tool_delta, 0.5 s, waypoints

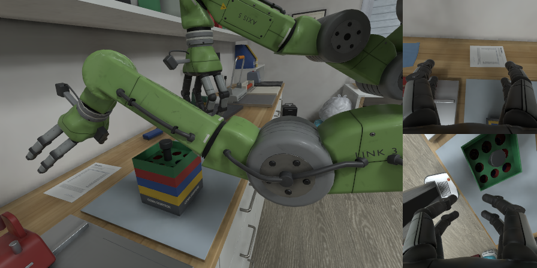R -1 128 469, 0 100 0, -60 0 80, 46, tips 18 -31 146, 18 31 146, -18 31 146, -18 -31 146. L -330 180 424, -70 64 31, 41 0 91, 126, tips 18 74 147, 18 -74 147, -18 -74 147, -18 74 147. Base. Camera 389, -3 37 93, 100 7 0

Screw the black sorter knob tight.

done
